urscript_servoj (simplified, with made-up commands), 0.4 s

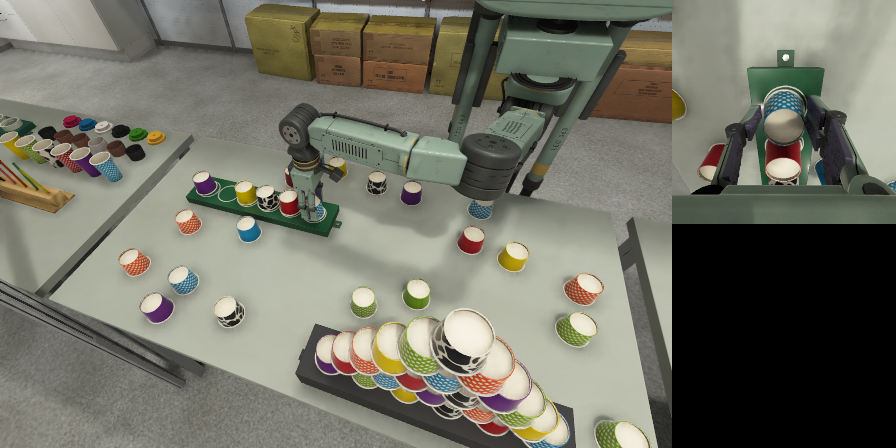R joints 11 106 91 89 -106 -89 -9, 532 -463 881, 0 0 -100, 100 -1 0, 58. Torso joints 608. Base. Camera 1037 -183 1517, -57 -25 -78, -33 94 -7
servoj([0.1971, 1.8435, 1.5904, 1.5495, -1.8422, -1.5572, -0.1639])
rq_move(132)
set_torso([0.608])
set_base([0.000, 0.000, 0.0000])

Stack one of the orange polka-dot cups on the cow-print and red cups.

servoj([0.1956, 1.8637, 1.5685, 1.5391, -1.8616, -1.5815, -0.1583])
rq_move(122)
set_base([0.000, 0.000, -0.0001])
